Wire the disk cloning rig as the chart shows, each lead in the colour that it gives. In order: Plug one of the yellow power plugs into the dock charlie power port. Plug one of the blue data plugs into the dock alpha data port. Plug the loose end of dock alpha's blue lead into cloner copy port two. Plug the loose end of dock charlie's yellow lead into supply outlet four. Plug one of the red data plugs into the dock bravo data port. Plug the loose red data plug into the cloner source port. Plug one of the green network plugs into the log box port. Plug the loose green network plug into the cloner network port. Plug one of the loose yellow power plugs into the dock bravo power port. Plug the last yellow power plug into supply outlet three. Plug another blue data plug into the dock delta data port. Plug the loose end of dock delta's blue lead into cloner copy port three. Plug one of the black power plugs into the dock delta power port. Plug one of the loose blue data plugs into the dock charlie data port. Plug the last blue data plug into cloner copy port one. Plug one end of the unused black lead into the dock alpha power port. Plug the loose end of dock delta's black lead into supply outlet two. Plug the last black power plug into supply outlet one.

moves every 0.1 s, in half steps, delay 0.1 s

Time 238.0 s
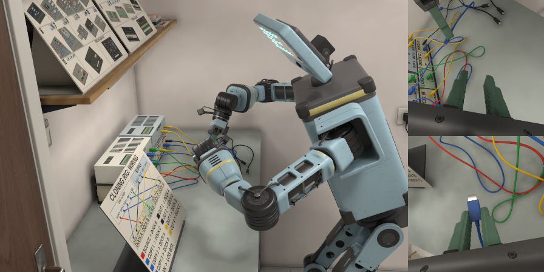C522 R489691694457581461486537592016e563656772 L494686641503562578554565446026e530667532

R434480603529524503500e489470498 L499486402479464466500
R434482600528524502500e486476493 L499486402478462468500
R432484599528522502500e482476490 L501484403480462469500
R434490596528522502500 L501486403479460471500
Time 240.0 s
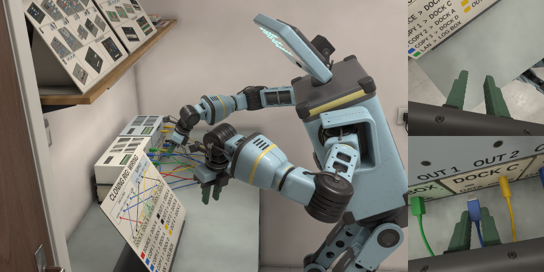C522 R448715732449586506515502599016e547661756 L494672553484596524582500557026e565643501

hold
R489500502499500497500
R476502503499500494500
R476502500501498496500e478490473
R480500501
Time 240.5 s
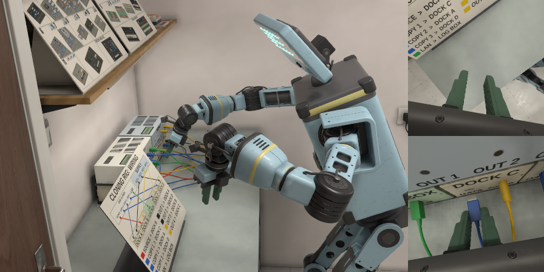C522 R445715733451587506515502599016e544660752 L494672553484596524582500557026e565643501

R481498504
R475500505
R475500505
R475500505
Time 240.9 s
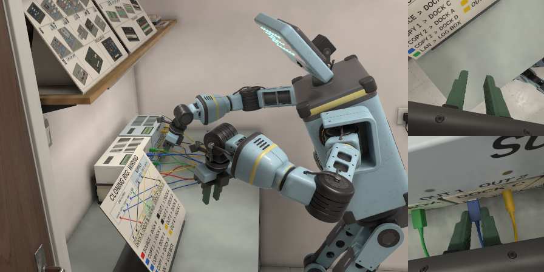C522 R442715733452588506514501599016e541660749 L494672553484596524582500557026e565643501

hold
hold
hold
hold
R489502502
